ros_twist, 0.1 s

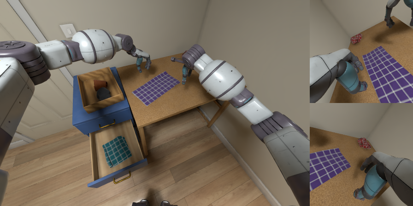R 801 -176 972, -1 0 -100, 94 -35 0, 74, tips 21 11 153, 30 106 154, 6 105 154. L 899 123 966, 0 1 -100, -74 68 1, 44, tips 21 -26 153, 30 -90 155, 6 -90 154. Base. Head 3 52. Camera 157 4 1492, 62 3 -78, 5 -100 0

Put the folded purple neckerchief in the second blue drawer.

right_twist: {linear: {x: -0.024, y: 0.035, z: -0.021}, angular: {x: 0.00, y: 0.00, z: -0.09}}
right_gripper: {position: 0.075}
right_thumb: {thumb_x: 0.000, thumb_y: 0.000, thumb_z: 0.000}
right_index: {index_x: 0.000, index_y: 0.000, index_z: 0.000}
right_middle: {middle_x: 0.000, middle_y: 0.000, middle_z: 0.000}
left_twist: {linear: {x: 0.043, y: -0.054, z: -0.077}, angular: {x: 0.00, y: 0.00, z: -0.04}}
left_gripper: {position: 0.044}
left_thumb: {thumb_x: 0.000, thumb_y: 0.000, thumb_z: 0.000}
left_index: {index_x: 0.000, index_y: 0.000, index_z: 0.000}
left_middle: {middle_x: 0.000, middle_y: 0.000, middle_z: 0.000}
cmd_vel: {linear: {x: 0.000, y: 0.000}, angular: {z: 0.00}}
head: {pan: 0.00, tilt: 0.00}
